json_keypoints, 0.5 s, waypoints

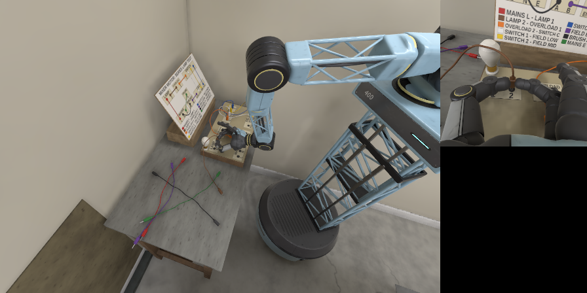R 603 -343 882, 74 -53 -42, -54 -83 11, 7, tips 0 -18 157, 30 94 177, 0 12 160, -30 94 177. Base. Camera 820 333 1732, -20 -58 -79, -96 26 6
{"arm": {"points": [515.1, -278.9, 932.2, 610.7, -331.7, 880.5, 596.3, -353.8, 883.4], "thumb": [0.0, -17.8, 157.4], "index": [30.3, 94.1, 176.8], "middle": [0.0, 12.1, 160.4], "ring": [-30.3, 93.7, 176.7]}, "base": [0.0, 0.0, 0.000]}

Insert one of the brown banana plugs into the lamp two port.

{"arm": {"points": [515.7, -278.9, 930.5, 608.6, -334.2, 877.5, 597.9, -350.9, 879.8], "thumb": [0.0, -13.7, 155.4], "index": [30.3, 94.9, 176.0], "middle": [0.0, 3.1, 155.9], "ring": [-30.3, 93.9, 176.5]}, "base": [-0.6, 0.0, 0.000]}
